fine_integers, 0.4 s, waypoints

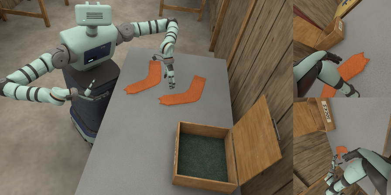R 486 -174 252, 12 88 46, 35 40 -85, 81, tips 13 -10 103, 18 89 104, 3 90 105. L 541 246 92, 2 -1 -100, -94 33 -2, 81, tips 13 10 103, 18 -89 104, 3 -89 105. Base. Camera 1210 -523 1049, -50 45 -74, 63 78 5
48629,-17354,25197,-10969,-899,-3847,8060,1268,-1036,10330,1783,8900,10427,340,8964,10528,54096,24615,9249,-18178,25520,-364,8060,1269,1027,10333,1783,-8897,10428,341,-8946,10526,0,0,0

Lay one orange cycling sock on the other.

52134,-15733,27204,-7221,3159,-2571,8060,1258,-1031,10331,1784,8896,10429,337,8961,10529,54697,28573,9282,-17277,26118,-485,8060,1267,1024,10334,1784,-8896,10429,341,-8944,10527,12,2,0
